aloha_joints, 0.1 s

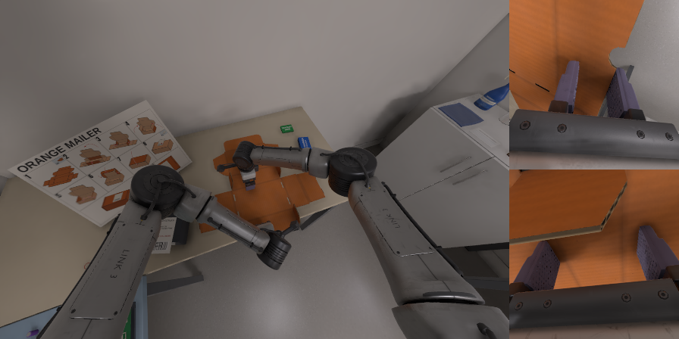R joints 74 13 -101 71 80 -71 -36, 569 -31 15, 0 0 -100, 99 13 0, 94. L joints 79 -4 -123 113 47 -84 48, 332 -59 16, 43 5 -90, -90 -11 -43, 35. Torso joints 477. Base. Head -9 60. Camera 226 -10 679, 49 -8 -87, -16 -99 0
[1.387, -0.062, -2.153, 1.975, 0.817, -1.458, 0.830, 0.38, 1.293, 0.221, -1.765, 1.238, 1.388, -1.246, -0.624, 1.00, 0.477, 0.000, 0.000, 0.000, -0.158, 1.049]

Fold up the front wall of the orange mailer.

[1.413, -0.060, -2.142, 1.992, 0.814, -1.485, 0.833, 0.36, 1.285, 0.221, -1.770, 1.237, 1.382, -1.239, -0.623, 1.00, 0.476, 0.000, 0.000, 0.000, -0.158, 1.049]
